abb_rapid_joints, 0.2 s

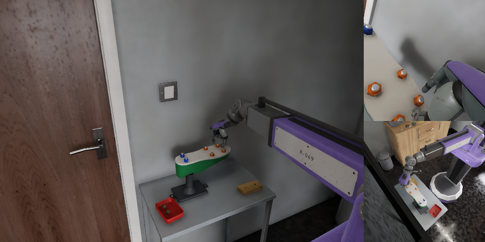R joints 11 86 131 20 -55 -37, 747 -70 211, -1 -1 -100, 95 32 -2, 15, tips 15 24 122, 15 71 122, 7 37 86, -8 31 78, -18 32 70. Torso joints 694. Base. Camera -52 488 755, 83 -39 -41, -43 -90 -2
MoveAbsJ [11.1,86.2,130.8,20.2,-55.5,-36.8], vmax, fine, tool0;
g_MoveTo 15.0;
Set_thumb [14.7,23.9,121.7];
Set_index [14.7,71.0,122.5];
Set_middle [6.6,36.7,86.3];
Set_ring [-8.2,31.1,77.9];
Set_little [-18.2,32.3,70.0];
Set_torso [694.4];
Set_base [0.0,0.0,0.0];

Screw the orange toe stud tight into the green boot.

MoveAbsJ [14.4,86.3,176.9,34.2,-71.0,-69.4], vmax, fine, tool0;
Set_thumb [14.2,24.0,122.2];
Set_index [14.8,71.5,122.5];
Set_middle [6.5,36.8,86.4];
Set_ring [-8.2,30.5,77.2];
Set_little [-18.0,32.5,69.7];
Set_base [0.1,-0.1,0.0];
